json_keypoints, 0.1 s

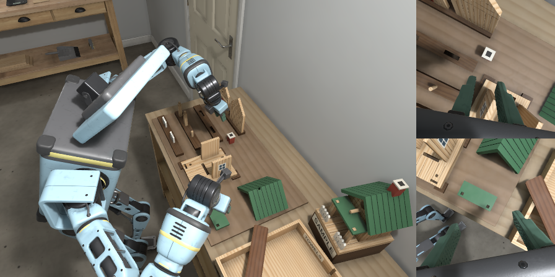R 456 -241 1090, 19 32 -93, 86 -51 0, 80. L 521 212 1066, 27 20 -94, 57 -82 -1, 30. Base. Camera 397 -718 1923, 5 68 -73, 100 -7 0
{"right": {"points": [432.8, -279.8, 1201.1, 412.8, -215.7, 1089.8, 498.9, -266.3, 1090.0]}, "left": {"points": [488.0, 188.8, 1178.9, 535.2, 191.9, 1065.8, 506.4, 233.0, 1066.1]}, "base": [0.0, 0.0, 0.000]}

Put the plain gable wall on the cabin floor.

{"right": {"points": [432.8, -280.0, 1201.2, 412.9, -215.9, 1089.9, 498.9, -266.4, 1090.1]}, "left": {"points": [508.4, 194.5, 1178.8, 552.7, 211.5, 1065.7, 513.7, 243.0, 1066.3]}, "base": [-0.1, 0.0, 0.000]}
